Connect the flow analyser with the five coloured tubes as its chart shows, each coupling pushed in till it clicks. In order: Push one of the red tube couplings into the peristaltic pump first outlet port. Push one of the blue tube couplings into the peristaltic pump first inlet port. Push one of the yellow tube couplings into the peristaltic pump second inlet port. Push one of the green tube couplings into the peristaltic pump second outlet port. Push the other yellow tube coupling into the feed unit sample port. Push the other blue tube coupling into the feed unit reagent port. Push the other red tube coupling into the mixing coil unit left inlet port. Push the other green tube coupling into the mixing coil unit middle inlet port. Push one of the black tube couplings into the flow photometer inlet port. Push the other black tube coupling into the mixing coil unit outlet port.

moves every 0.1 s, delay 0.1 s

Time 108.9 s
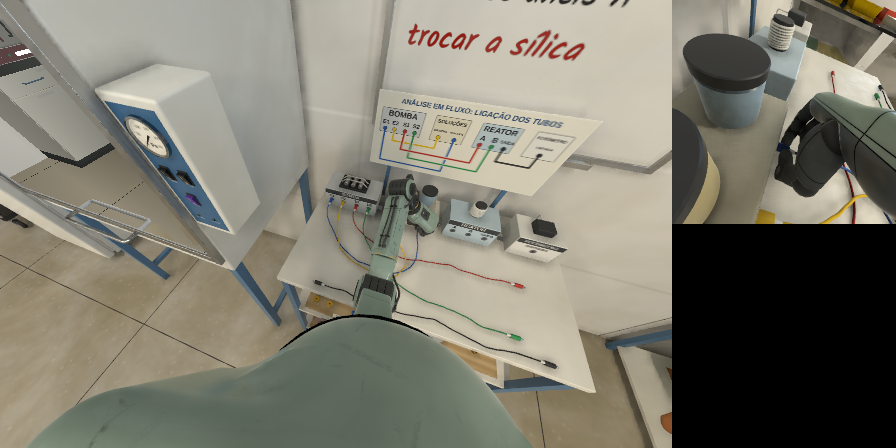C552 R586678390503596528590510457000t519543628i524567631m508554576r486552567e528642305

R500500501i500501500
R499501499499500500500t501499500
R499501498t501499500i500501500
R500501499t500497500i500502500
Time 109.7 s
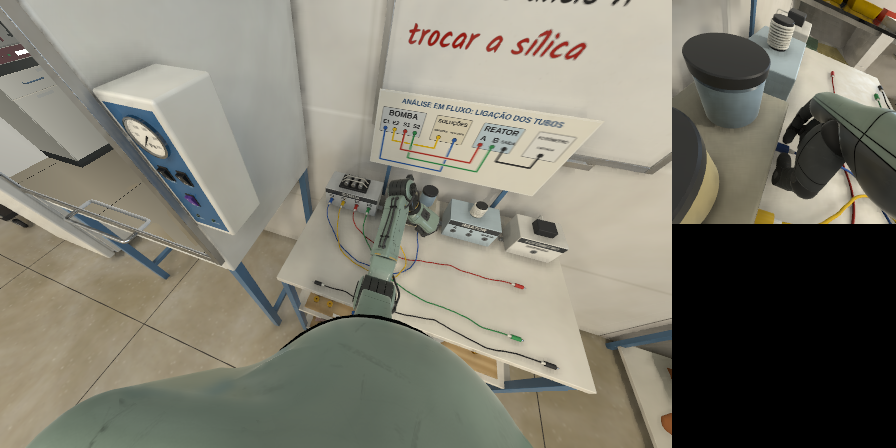C552 R586678389503596528590510457011t520535628i524576631m508553579r487550570e527642304

Rt501503500m499500507
Rr500500503
R500499499i500499500m500500503r500500502
R499495493
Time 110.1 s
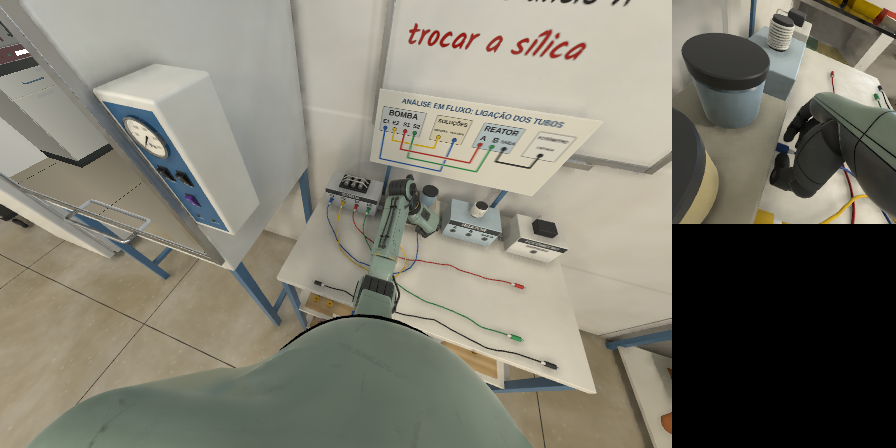C552 R586678389503596528590510457011t522535629i524577631m508553588r487548578e527642304

R499490485t500498500i499502500
R509489477500503500500t500494500i499506500
R522491471500507499500
R531496470499510499500
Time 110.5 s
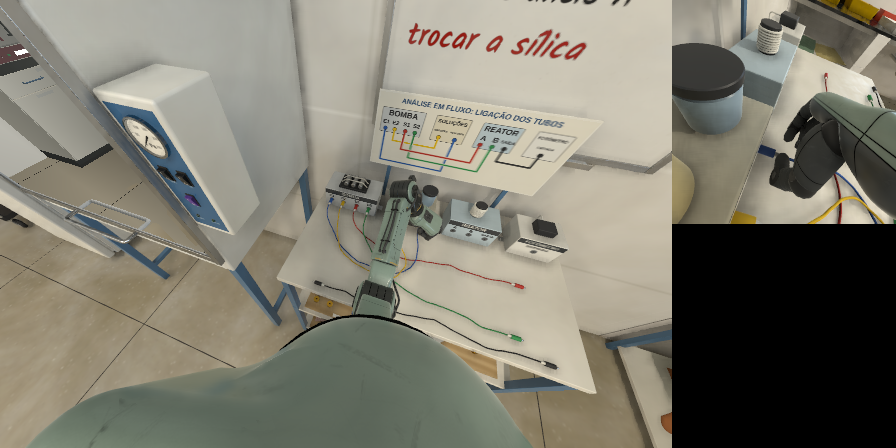C552 R587674383504596528589510455014t522534629i523579631m508553589r487548580e528645301

R536499472499512499500
R539500473499513499500
R539501474498513498500
R539502474498514498500
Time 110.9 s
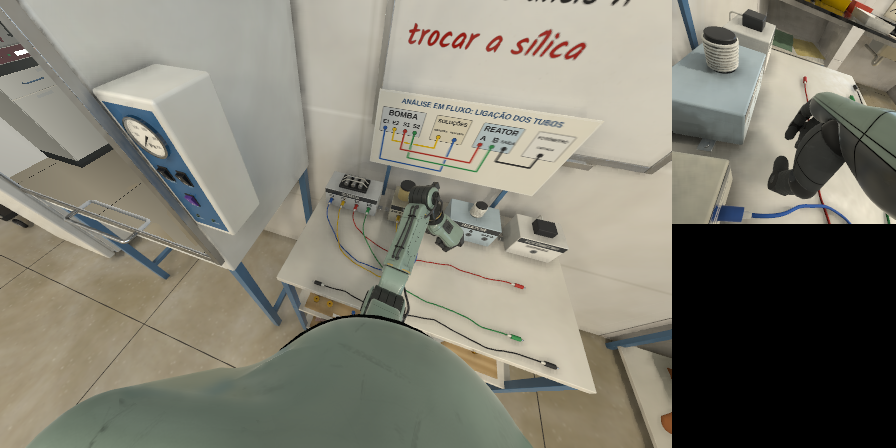C552 R603674370510596526580508440019t522530629i523583631m508553589r487548580e533645297

R538502474499515498500
R539501474499515498500
R539501474499514498500
R539502474499514498500
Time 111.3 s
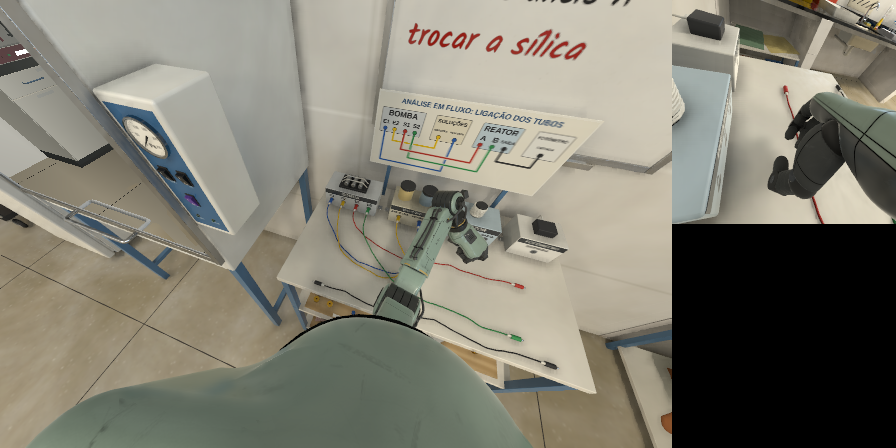C552 R621674358517596521565505424019t522530629i523583631m508553589r487548580e542642298

R539502474499514498500
R538502474498514498500
R537504474498513498500
R537506475499512498500
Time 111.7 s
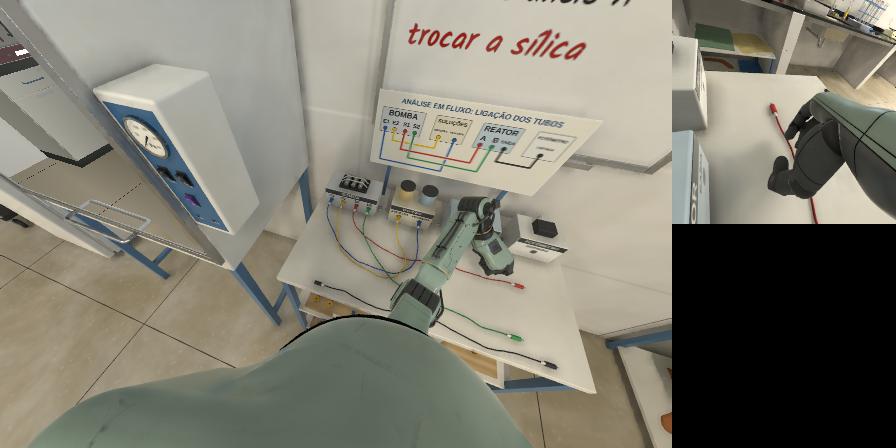C552 R639675346523596515547502412019t522530629i523583631m508553589r487548580e552636298

R535508476500511498500
R527509480500508498500
R519509485499505499500
R509506492499503499500
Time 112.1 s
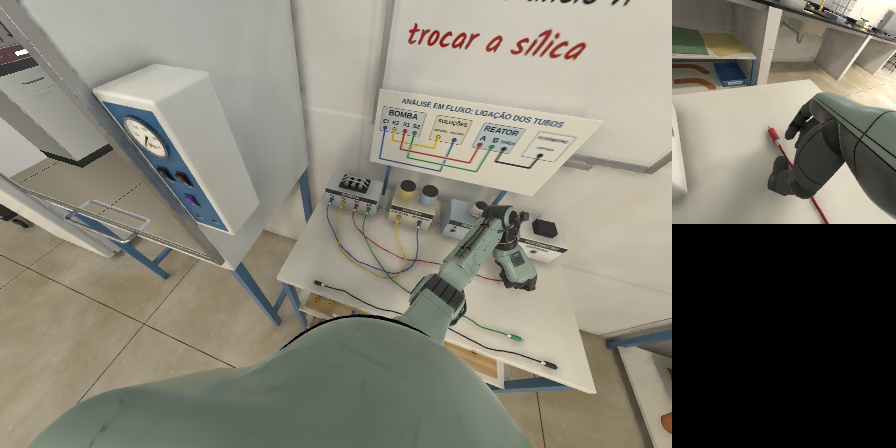C552 R654679335527596510532501405019t522530629i523583631m508553589r487548580e562629298

R502501498
hold
hold
R507504494t500501500i500498500
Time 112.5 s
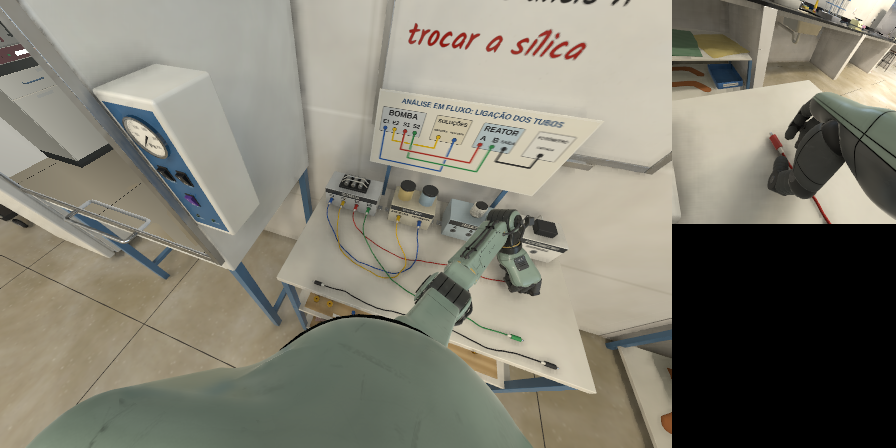C552 R656681333528595508529500404019t522530629i523583631m508553589r487548580e564628298

R514508489500501500500t500502499i500498499
R512512490t500501500i500499500
R506514495t500502499i500498499
R501511499t500500501i500499500
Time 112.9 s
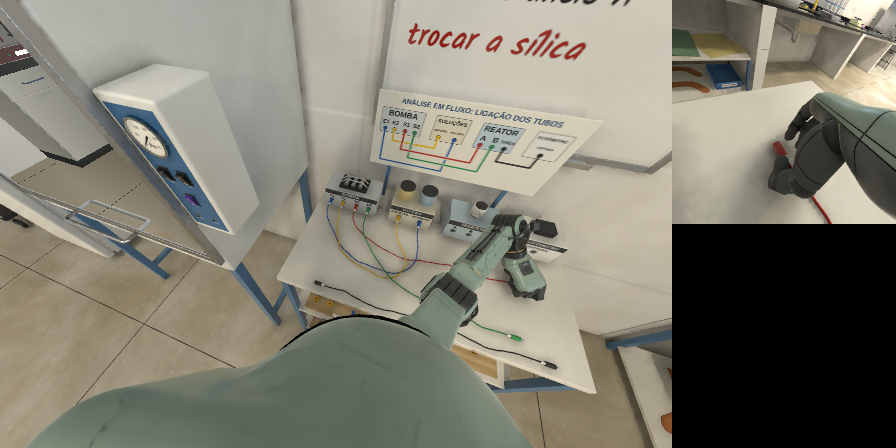C552 R660684330528596508528500404017t522531628i523581630m508553589r487548580e566626297

R500507500t500503500i500496500
R499504500t500504501i500496501
Ri500495500
Rt500503500i501495500
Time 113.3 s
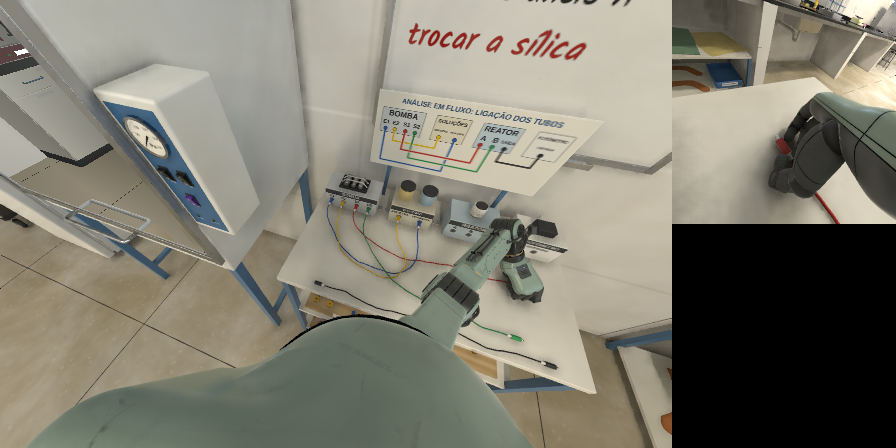C552 R661687329529595508528500404013t522534628i523578630m508553589r487548580e567626297

Rt500503500i501495500
Ri501495500
R500502499t499503500i500495500
Rt500498500i500499500
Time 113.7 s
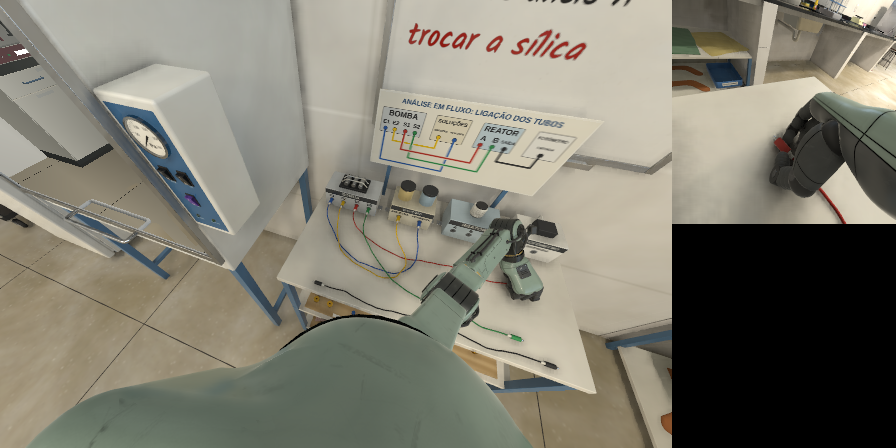C552 R661687329529595508528500404006t523537628i524572631m508553589r487548580e567626297

Rt500501499i500498498m500500499r500500499
Rt500505498i501495497m500500496r500500496
Rt500507498i501493497
R500500500t500508497i501493496m500500496r500500496
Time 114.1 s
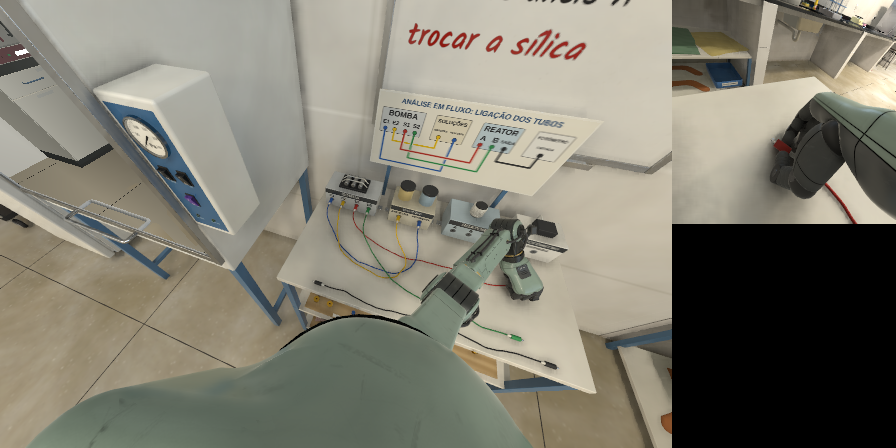C552 R661688329529595508528500404004t523538627i525569629m508553588r487548578e567626297

R500491500500498500500t502516493i503487492m500500496r500500497
R498481502501496500500t503520490i504483489m500500496r500500497
R489476510501492501500t503515493i502486492m500500496r500501497
R478477519500488502500t503516493i500484492m500500496r500501497
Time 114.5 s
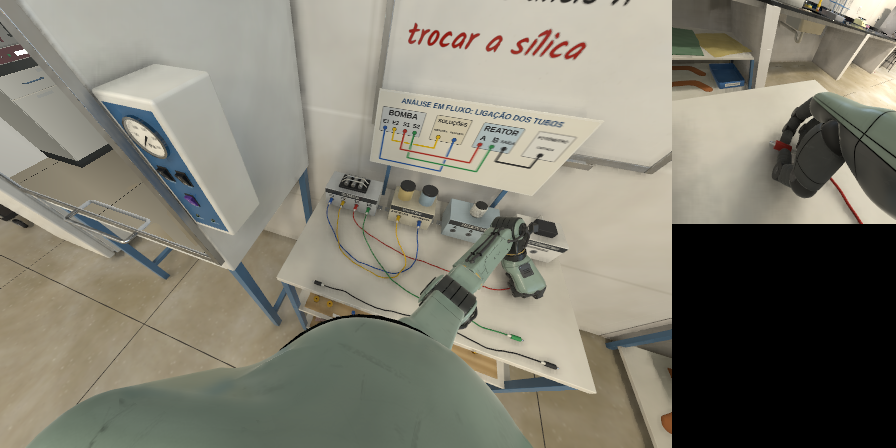C552 R660683330528595510531501405000t522542626i528567629m508553582r487548573e565628296

R470484525500485502500t504519491i504481490r500501497
R467493528501483502500t505522489i505479487m500500497r500501497
R466499530501483502500t505525486i504477484m500501497
R467500529501483502500r500501498
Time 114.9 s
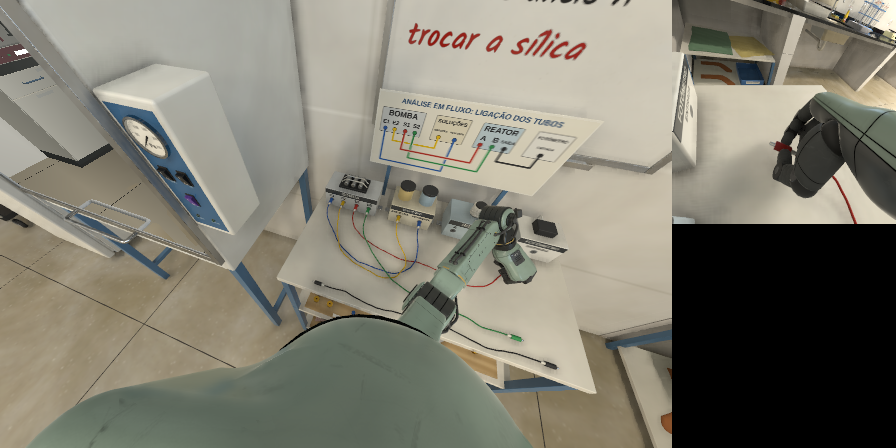C552 R648676340523596516551503414000t521542627i525567630m508553578r487550570e556636295

R468501528501482503500r500502499
R468501528501482503500i505477483r500502499
R468501528501483502500t505524486i505477484
R467502529501483502500t505520489i504481487m500501499r500501499
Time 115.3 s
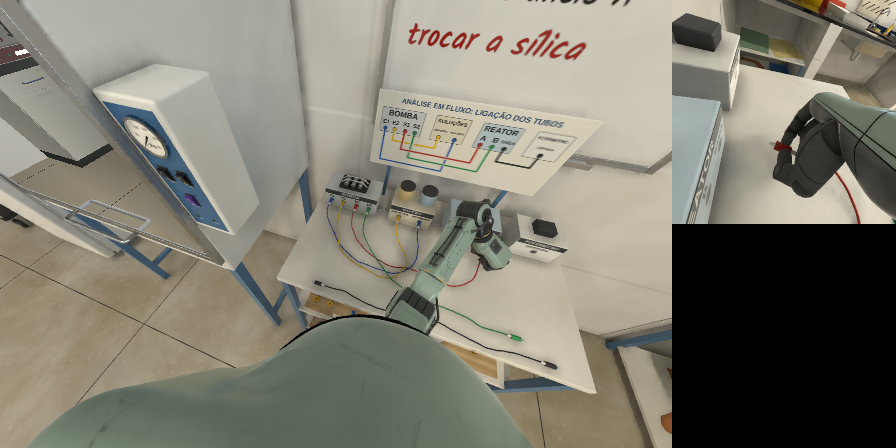C552 R633676353514596522572505431000t521542627i525567630m508554576r486552568e547642294

R467502531501483503500t504516492i503484490
R468502532501484503500t504513494i503487492
R476502530501488502500t504514493
R487504524501492501500t504513494
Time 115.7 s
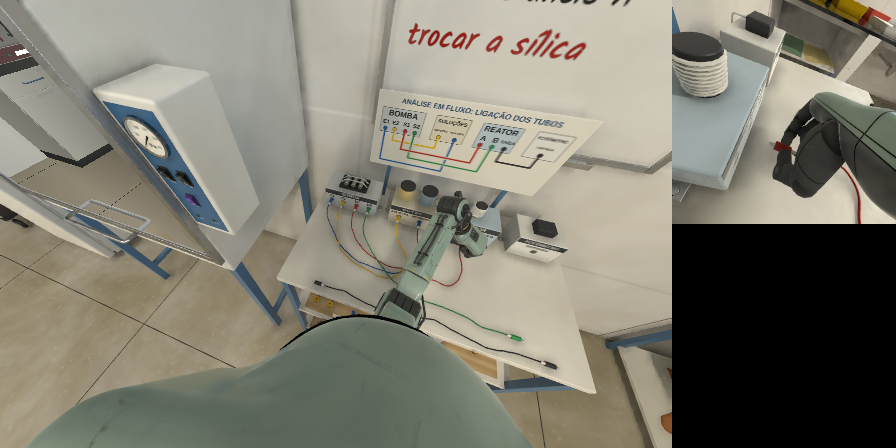C552 R618677367504597526587509452000t521542628i525567630m508555575r486553567e541644295

R495503514501496501500t504514493
R499501505t504513494
Rt504514493
Rt503511495i502490494
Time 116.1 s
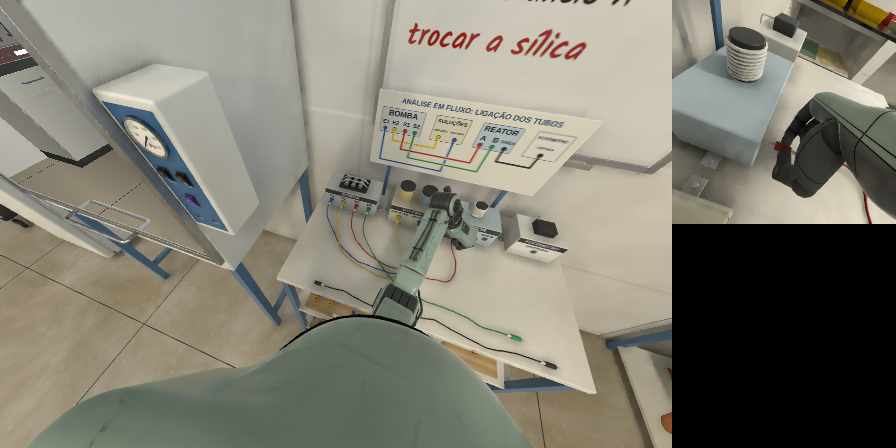C552 R614678374501596526591510459000t522541627i525567630m508555575r486553567e540643297

Rr500499500
R501500502499501501500
R501499506496502502500
R502499508496502501500
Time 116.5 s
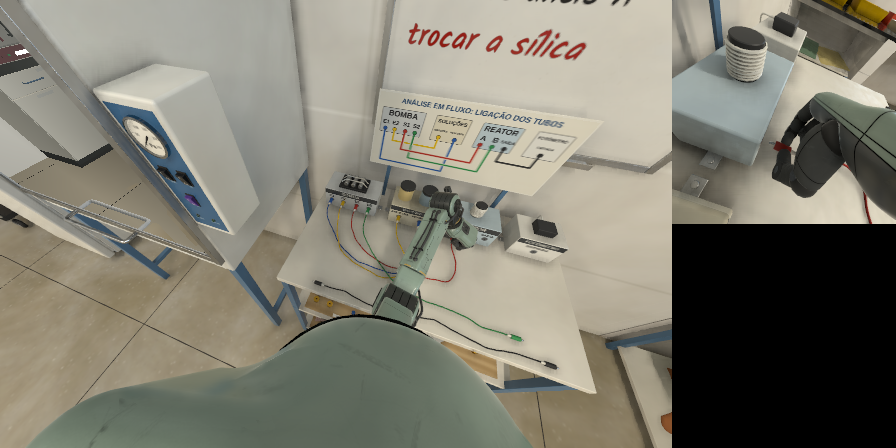C552 R615678374501597526590510458000t522541627i525567630m508555575r486552567e540642298

R503499507i502488493m500499501
R502500505i502489493
R501499504i502489494
Rt504513494i503488492
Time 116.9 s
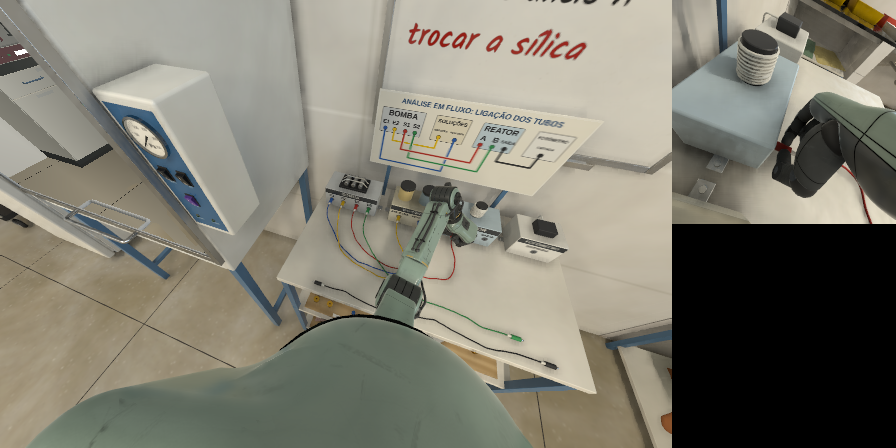C552 R616678377500597522589510456000t522541627i525567630m508554576r486552567e542639302

R501500503t504516493i503485491r500500501
Rt504518490i503482488
Rt505521489i502479486
Rt506524486i504477484
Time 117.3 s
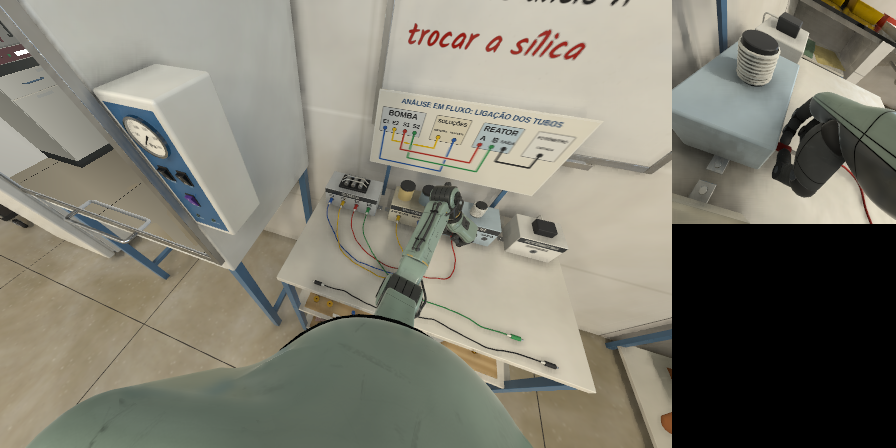C552 R616678378500597523589510456000t522542628i526567630m508554576r486552567e542638303

R500500502t506525485i505477483
R501500501
R502500503
R503500505
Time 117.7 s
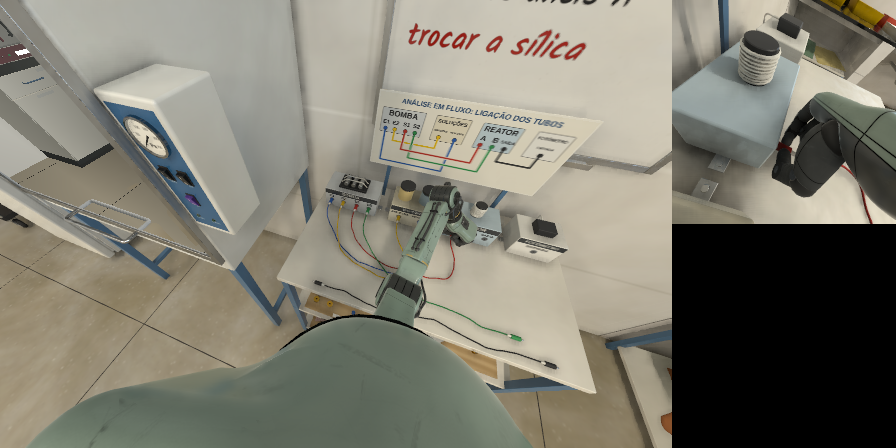C552 R616678378501597523589510456000t522542628i525567630m508554576r486552568e542638303

R503499506501500500500
R503499507502500499500
R504500509504500498500
R504500510506501497500
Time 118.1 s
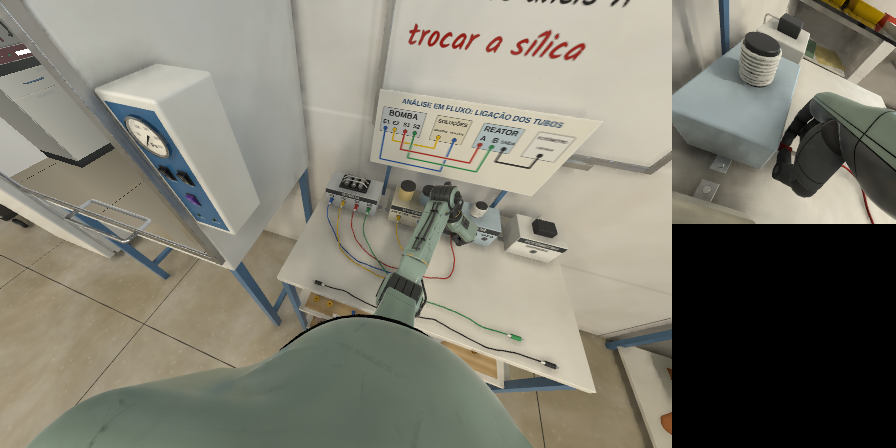C552 R616678379501597524589510456000t522542627i525567630m508554576r486552568e542638303

R504499509505501498500t504524485
hold
R502499508
hold
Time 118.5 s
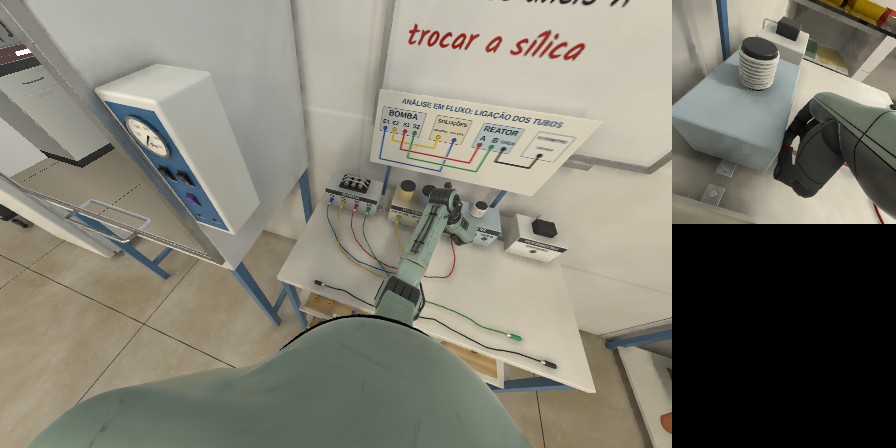C552 R617678380504596529589510456000t520542627i525567631m508554576r486552568e542640302

Rt506523486i505477483
R501499505t503512494i503488493
R500499503t500499500i500499500
R500500501i499500500
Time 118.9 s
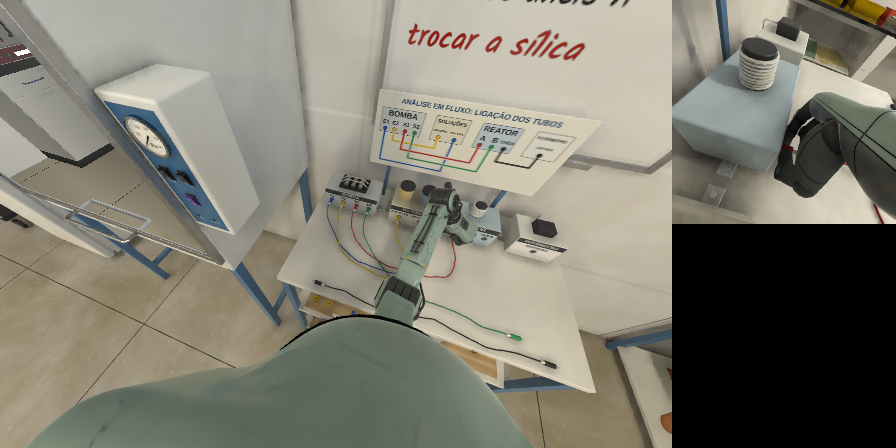C552 R617678380504595530589510456000t520542628i527567631m508554576r486552568e541640302

R499501500t500499500i498501500
R498501499t500499500
R499501498t501498500i500501500
R500501499t501494500i499505499m500500501r500499501
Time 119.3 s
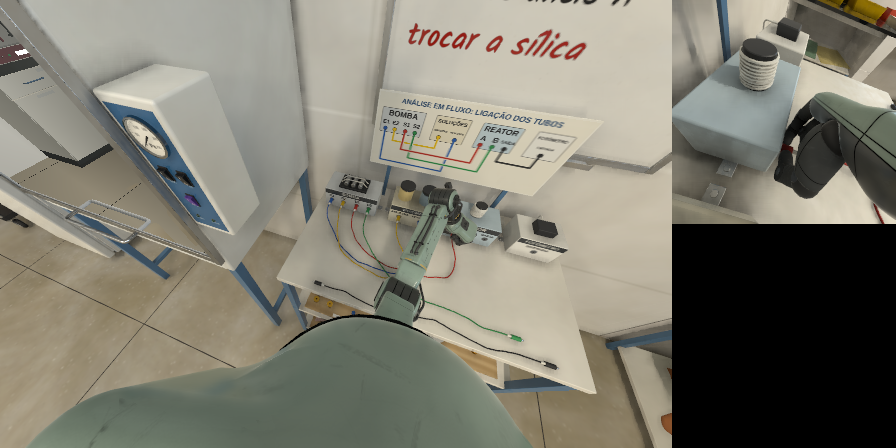C552 R616678379504595530589510456002t519541627i524570631m508554576r486552568e541640301

Rt502494501i499509499m500499506r500498506
Ri499508499m500500507
Rt502499501i500503500m500500507r500499507
Rt501501500m500500507r500499506
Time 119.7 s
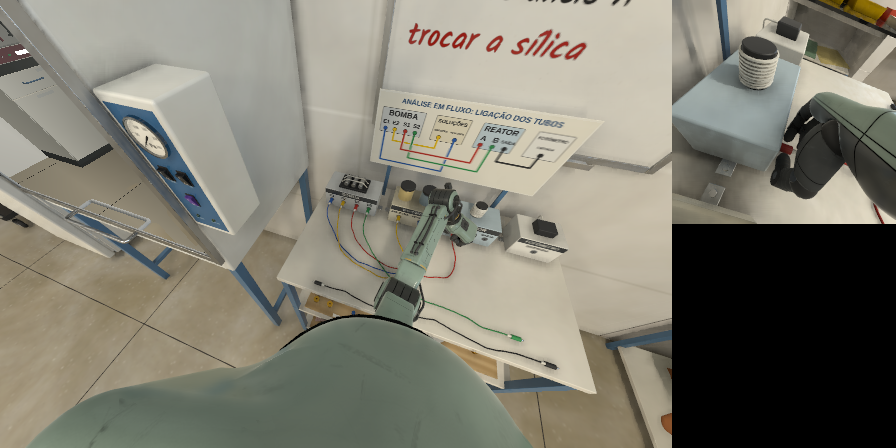C552 R616678379504595530589510456012t521535628i523578630m508553582r487550573e541640301

Rt501501500m500499506r500499505
Ri500499500r500499503
R499496494m500500502
R497490486t500499500i500501500r500500501
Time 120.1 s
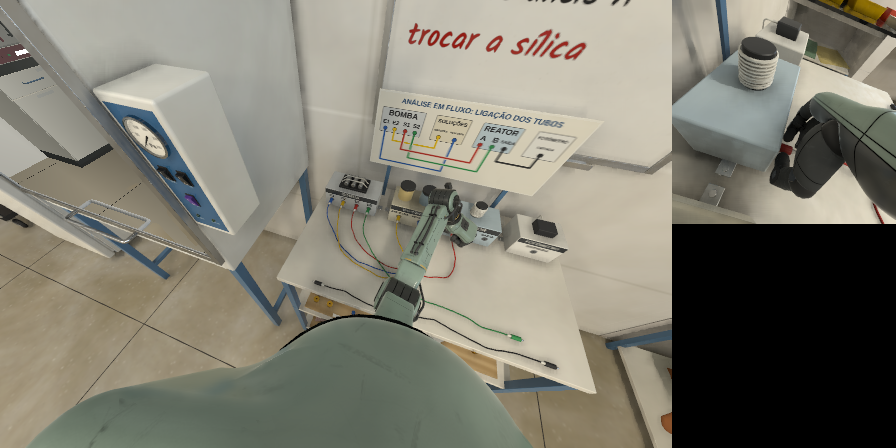C552 R616678379504595530589510456010t522536628i524577630m508552589r487548579e541640301

R498489473500501500500t500496500i499504500
R502490461499502499500
R505495453499506499500
R509499450499511500500
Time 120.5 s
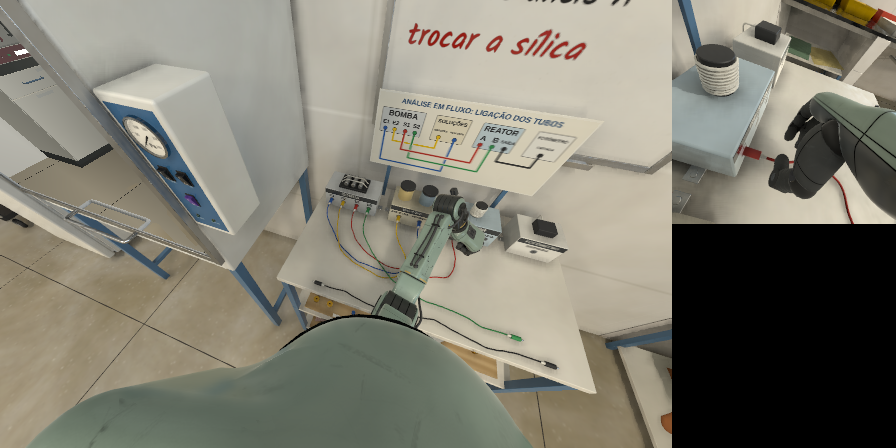C552 R617673365506595529588509453015t522532628i523581630m508553589r487548580e539645294

R511502450498514500500
R511502450498516499500
R511502450498517498500
R512503450497517498500
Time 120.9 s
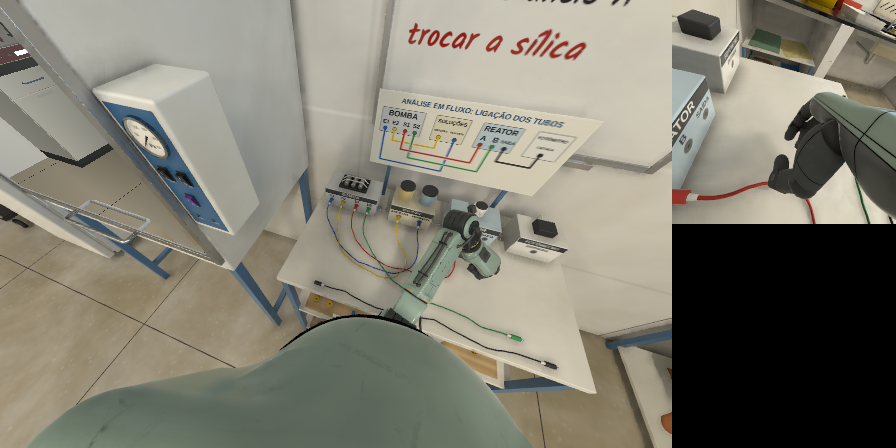C552 R621674343513596526576507435016t522532628i523581630m508553589r487548580e538651284

R512503450497518499500
R512503451498518499500
R512503451498518498500
R512504450497518498500
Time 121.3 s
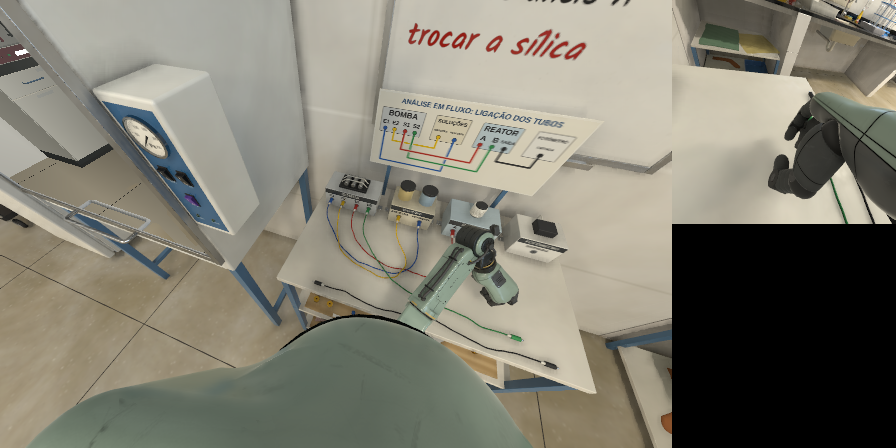C552 R627675320521596519556504417016t522532628i523581630m508553589r487548580e538653277

R511506452498516499500
R510509453498515499500
R508510460498512499500
R506511470498509499500
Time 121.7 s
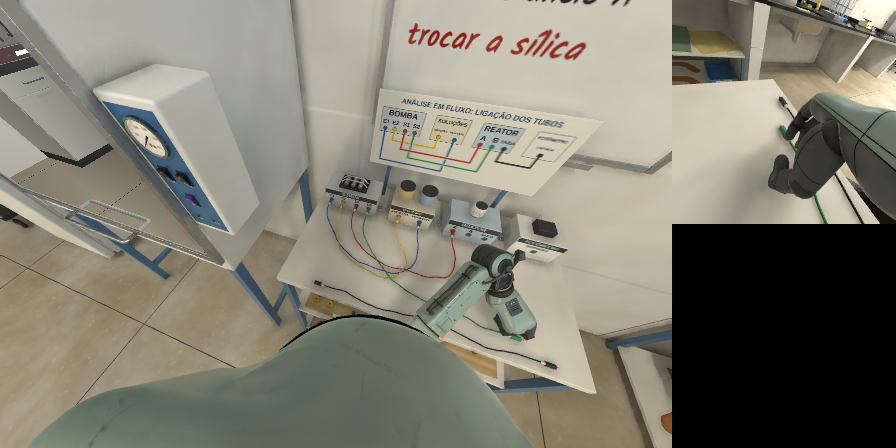C552 R632678299527596511535501406016t522532628i523581630m508553589r487548580e539655271

R504508482499506499500
R501503493
R500501499
hold
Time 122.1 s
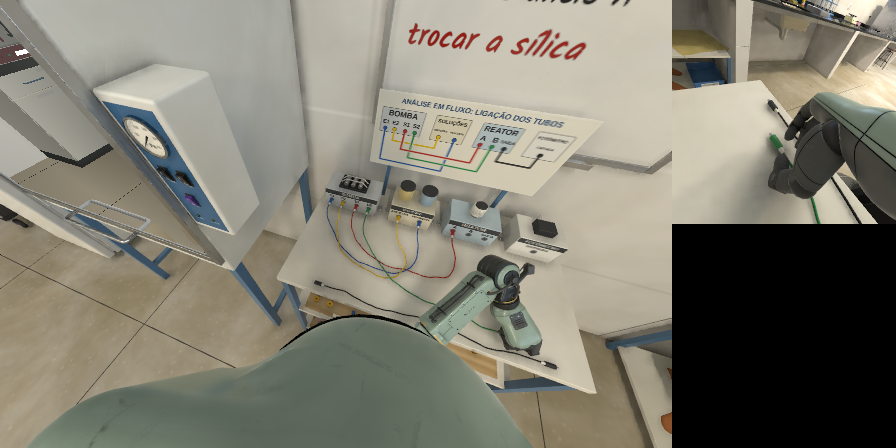C552 R633681292528596509528500404016t522532628i523581630m508553589r487548580e539656268

hold
R504502497
R511505491499501500500
R511509490
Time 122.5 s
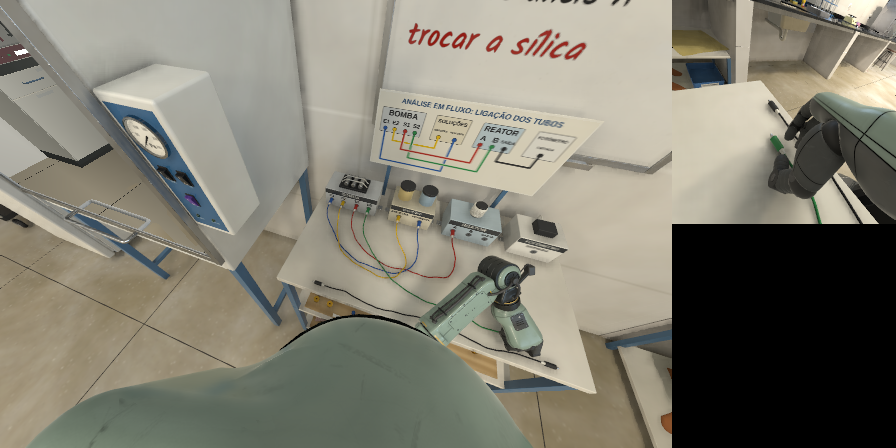C552 R635682291528596508528500404016t522532628i523581630m508553589r487548580e539656268

R507513494
R502513497t500503500i500496500
R500510499t500505500i501495500
R500506500
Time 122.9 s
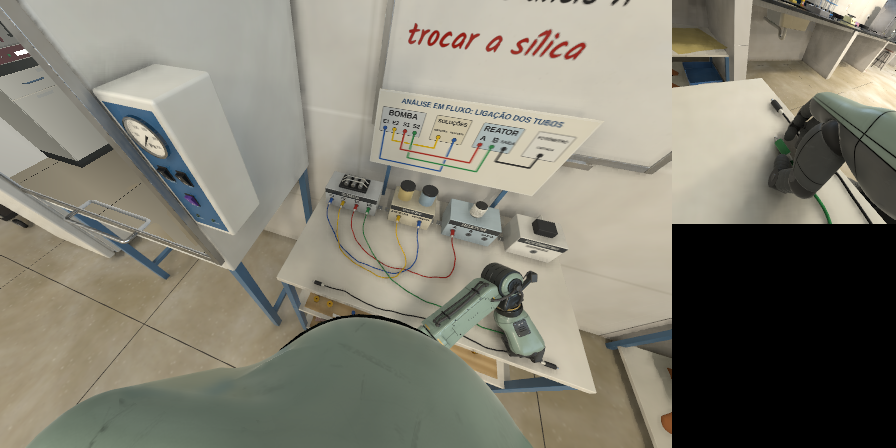C552 R638687288528596507527499404014t522533628i523579630m508553589r487548580e540656267

Ri501495500
Ri500495501
hold
Rt500498501i501495500
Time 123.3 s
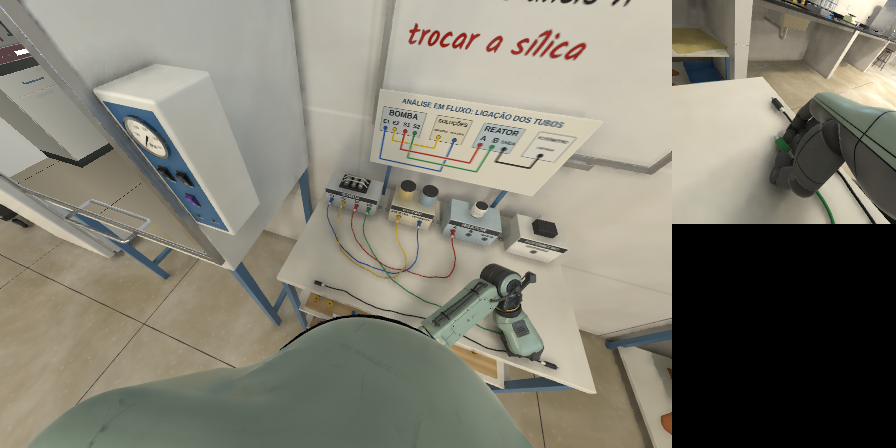C552 R638687288529596508528499404007t522536628i524573631m508553589r487548580e540656267

Rt500501500i500498499
Rt500504498i501496497m500500497r500500497
Rt500508497i501494496m500500496r500500496
hold
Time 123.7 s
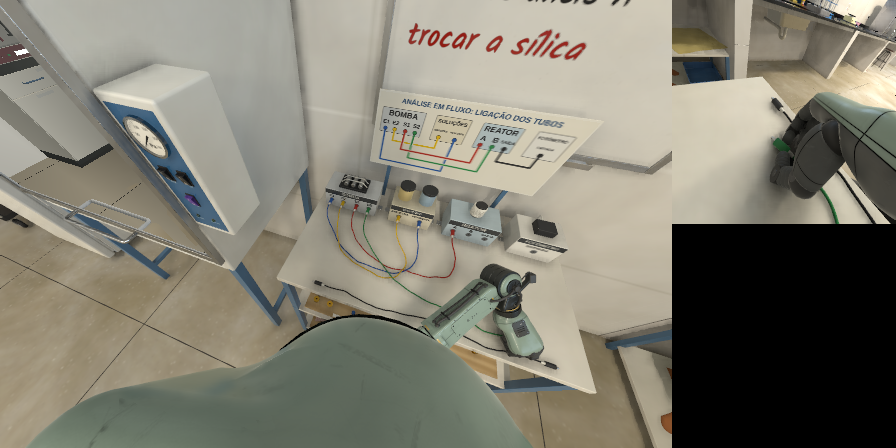C552 R638688288528596508528499404004t523538627i525569629m508553588r487549578e540656266

Rt501507499i501495499m500500496r500500497
Ri501495499m500500496r500500497
R500494500500499500500t501514494i502488494m500500496r500500497
R500484501500498500500t503522488i504480487m500500496r500501497
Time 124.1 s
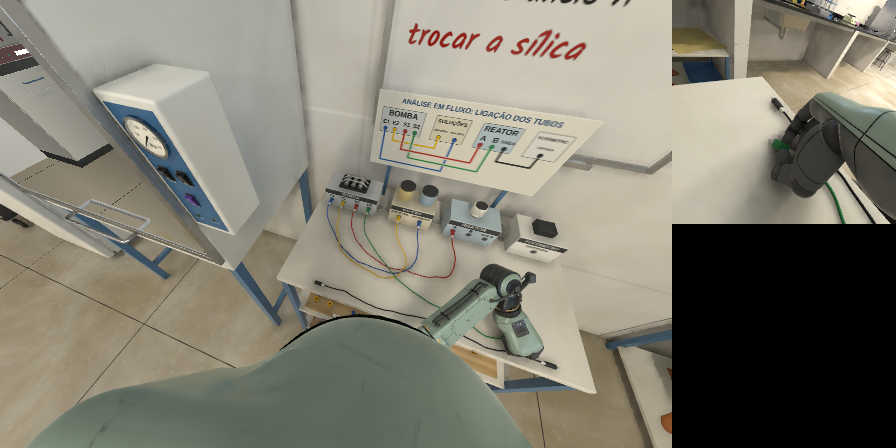C552 R638687288528596507528499404001t523541627i525568629m508553582r487549574e540656267

R499477511500494501500t503522488m500500496r500501497
R497474526501490502500t503520490i504481489r500501497
R495481538501488502500t502515493i503484492m500500497r500501497
R495490545501486502500t501511495i502488494m500500497r500501497
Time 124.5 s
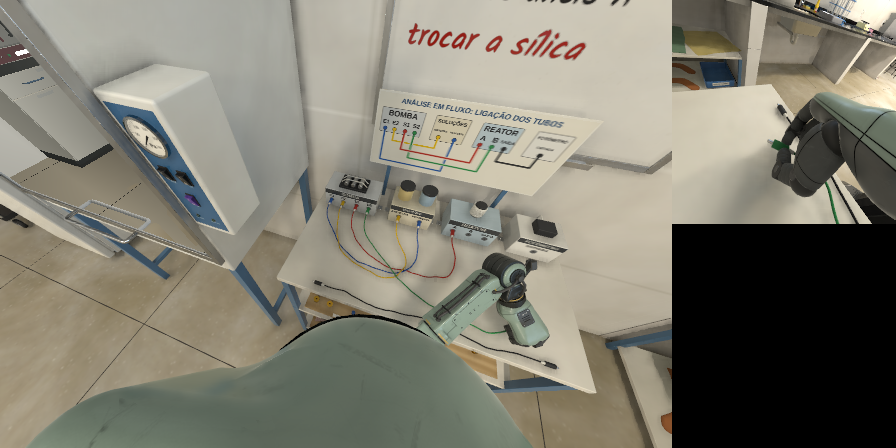C552 R637677296526596511538501408000t523542627i525567630m508553578r487550570e541655269

R494497548501485503500t502514493i503486492m500501497
R493499549502484503500t502517491i503484490r500501498
R493501548503484503500t503520489i504481488m500501500
R494501548503483503500t504522487i505479486r500501500
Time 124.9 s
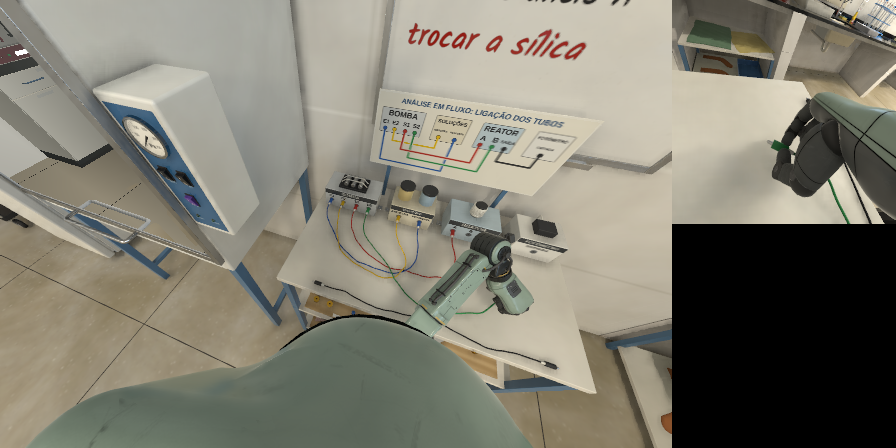C552 R633676318518597518559504419000t522542628i525567630m508554575r486551567e542653276

R494500549502483502500t504524485i505477483
R493501549502483502500t504526484i505476482
R494501549503484503500i506476483
R494500548503485503500
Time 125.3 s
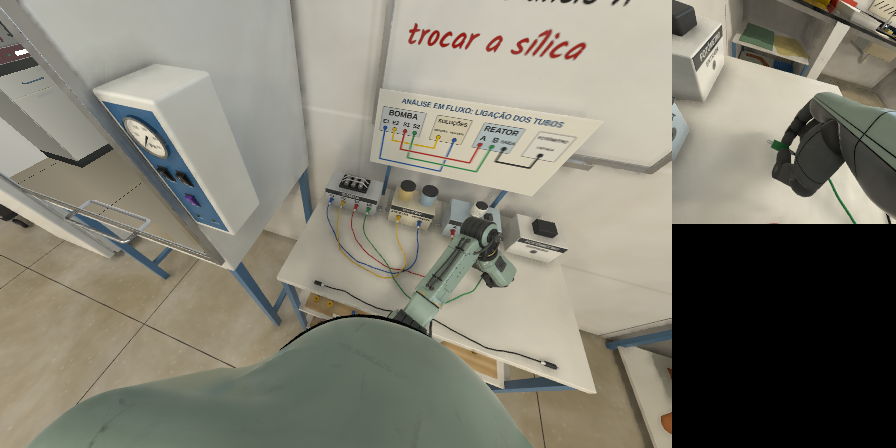C552 R630677340509597524577508437000t522542628i525567630m508554575r487552567e543649283

R495500548503485502500
R496502547502487502500
R497503541502490502500
R500503532502493501500
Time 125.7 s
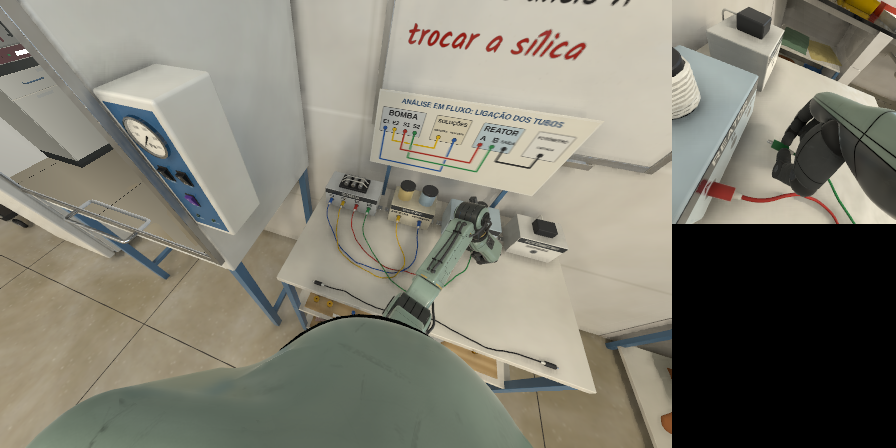C552 R628677362500596527588513454000t522543628i525567631m508554575r486552567e546644292

R502502518501496500500
R502500506
R500500500501500500500t504523486i505477484
Rt503520488i504480487m500500499r500501499
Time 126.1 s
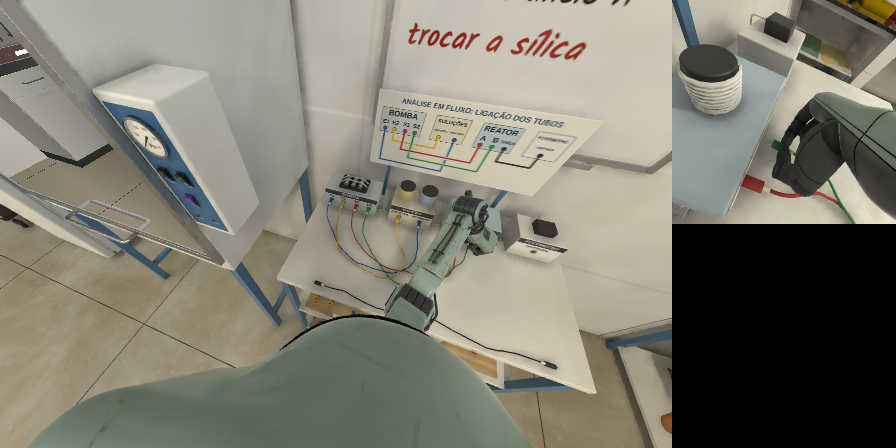C552 R628678369498596527590514459000t522543628i525567631m508554575r486552567e548640296

R500500500501500500500t503516491i504484490m500501497r500501498
R501500502500499501500t502512494i502488493m500501498
R502500504498498502500t502511494m499500500
R503500506497498502500m500499502r500500501
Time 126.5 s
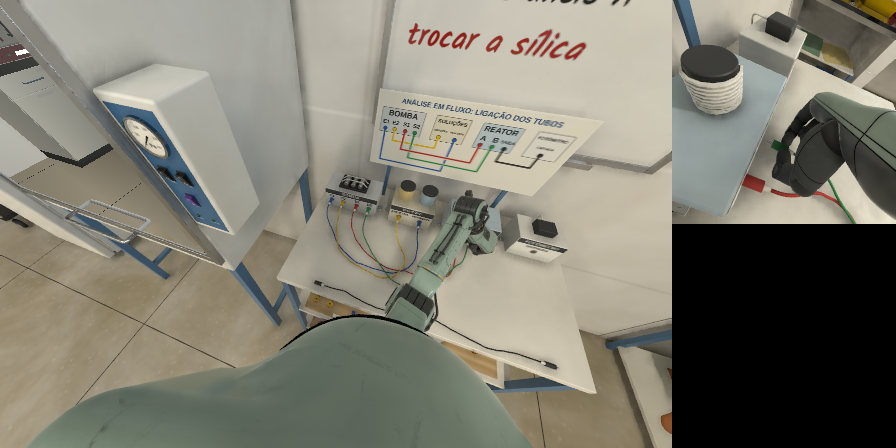C552 R628678369496596527590515460000t522542628i525567631m508555573r487553566e548640296

R503500506
R502500506
R502499505
R501500504t503514493i503486492r500499501
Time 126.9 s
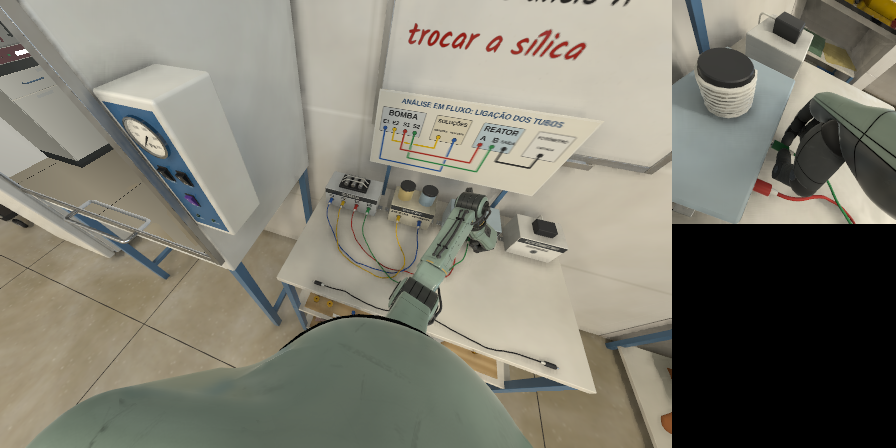C552 R629678371494597525591515461000t522542628i525567631m508554575r486553567e550637299

Rt503517491i503484490m500500501
Rt504520489i504481488
R500500503500499500500t504522487i504479485
Rt504525485i504477483
